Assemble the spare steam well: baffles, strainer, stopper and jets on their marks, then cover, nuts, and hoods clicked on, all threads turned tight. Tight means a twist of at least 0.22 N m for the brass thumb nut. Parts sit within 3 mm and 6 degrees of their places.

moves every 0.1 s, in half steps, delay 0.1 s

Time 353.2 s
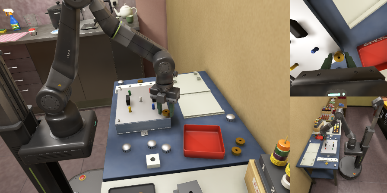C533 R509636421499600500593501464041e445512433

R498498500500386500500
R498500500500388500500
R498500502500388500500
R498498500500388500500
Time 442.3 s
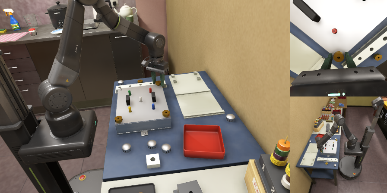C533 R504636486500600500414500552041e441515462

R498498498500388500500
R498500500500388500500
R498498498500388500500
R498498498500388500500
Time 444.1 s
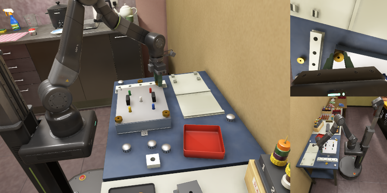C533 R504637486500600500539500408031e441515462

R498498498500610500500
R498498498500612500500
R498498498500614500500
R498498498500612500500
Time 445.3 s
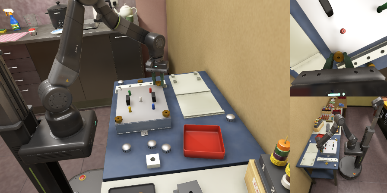C533 R504637486500600500410500544031e441515462

R498498498500612500500
R498498498500612500500
R498496498500612500500
R498496498500612500500
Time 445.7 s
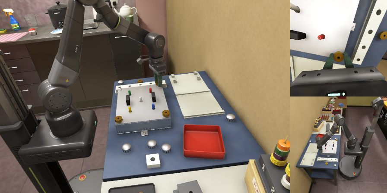C533 R504637486500600500472500596031e441515462

R498496498500612500500
R498496498500612500500
R498496498500612500500
R498496498500614500500
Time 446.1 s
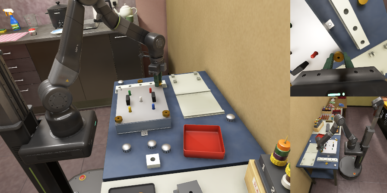C533 R504637486500600500543500590031e441515462

R498496498500614500500
R498496498500612500500
R498496498500612500500
R498496498500612500500
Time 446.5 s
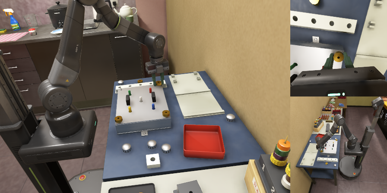C533 R504637486500600500598500518031e441515462

R498496498500612500500
R498496498500606500510
R498496498500568500509
R498496498500528500500
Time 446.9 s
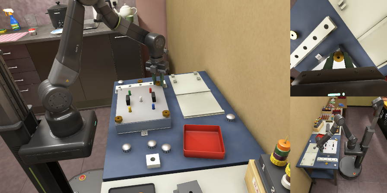C533 R504637486500600500581500441031e441515463

hold
hold
hold
hold
R496498497502454500500
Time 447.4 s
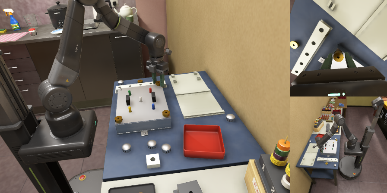C533 R505636486500600500573500431040e441515462

R496498497502406500500
R498498498500388500500
R498500500500388500500
R498500500500388500500
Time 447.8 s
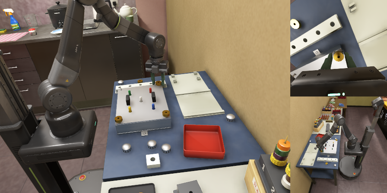C533 R504636486500600500598500479040e441515462

R498498498500388500500
R498498498500388500500
R498498498500388500500
R498498498500388500500
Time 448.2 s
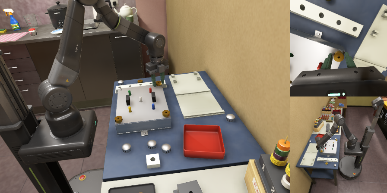C533 R504636486500600500581500558040e441515462

R498498500502388500500
R498500500502388500500
R498500498500388500500
R498498498500388500500
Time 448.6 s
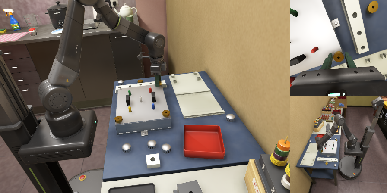C533 R504637486500600500511500599040e441515462

R498498498500388500500
R498498498500388500500
R498498498500388500500
R498498500500388500500
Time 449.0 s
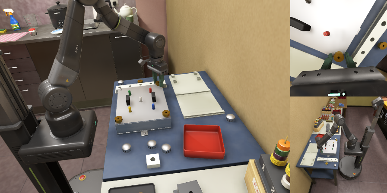C533 R504637486500600500434500575040e441515462

R498498500500388498500
R498500498500388500500
R498498498500388500500
R498498498500388500500
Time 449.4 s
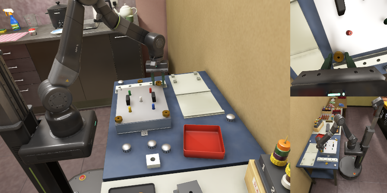C533 R504637486500600500401500512040e441515462

R496498497500388500500
R498500498500388500500
R498498500502388500500
R498498500502388500500
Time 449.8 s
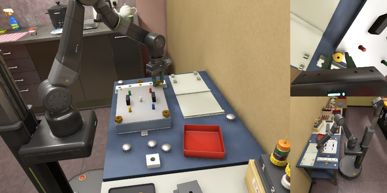C533 R504637486500600500432500427040e441515462

R498498498500388500500
R498500498500388500500
R498500498500396500460
R498498498500432498500
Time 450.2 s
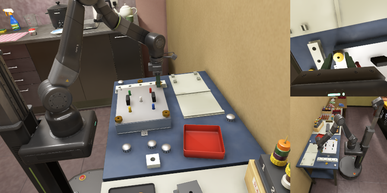C533 R504637486500600500508500400040e441515462

R498498498502470498500
R498498500502492500500
R498498498
hold
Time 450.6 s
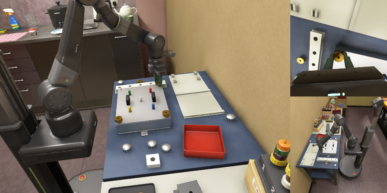C533 R504637486500600500539500408031e441515462

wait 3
R498498498500546500500
R498498498500592500500
R498498498500612500500
R498498498500612500500
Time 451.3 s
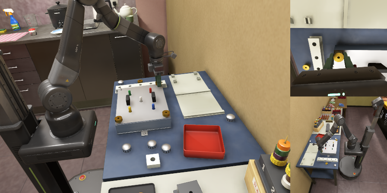C533 R504637486500600500507500400031e441515462

R498498498500612500500
R498498498500612500500
R498498498500612500500
R498498498500612500500
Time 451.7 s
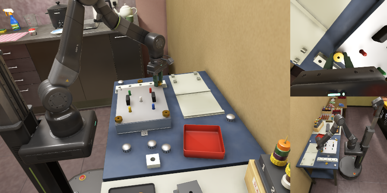C533 R504637486500600500439500421031e441515463

R498498498500612500500
R498498498500612500500
R498498498500614500500
R498498498500614500500
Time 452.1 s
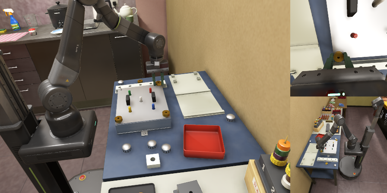C533 R504637486500600500400500503031e441515463

R498498498500612500500
R498496498500612500500
R498496498500612500500
R498496498500612500500
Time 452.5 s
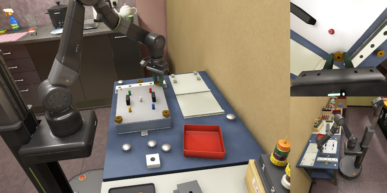C533 R504637486500600500428500569031e441515463

R498496498500612500500
R498496498500612500500
R498496498500612500500
R498496498500614500500
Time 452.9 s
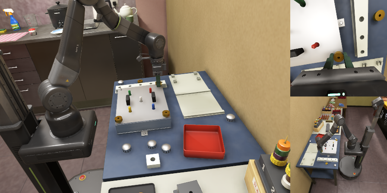C533 R505637486500600500513500599031e441515462

R498496498500614500500
R498496498500612500500
R498496498500612500500
R498496498500612500500
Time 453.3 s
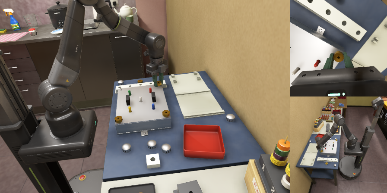C533 R504637486500600500576500565031e441515462

R498496498500612500500
R498496498500612500500
R498496498500612500500
R498496498500606500510
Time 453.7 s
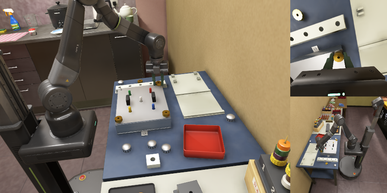C533 R504637486500600500597500477031e441515462

R498496498500568500500
R498496498500528500500
hold
hold
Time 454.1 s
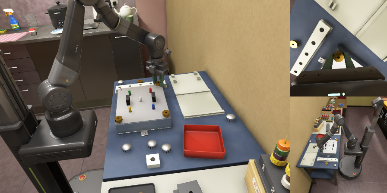C533 R505637486500600500573500432041e441515462

hold
hold
hold
R498498498500454500500
R498498498500408500500
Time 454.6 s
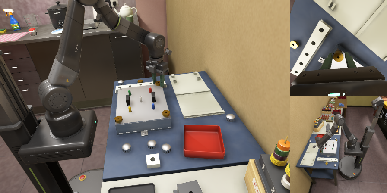C533 R505637486500600500576500434041e441515462

R498498500500388500500
R496500499500388500500
R496500497500388500500
R498498498500388500500
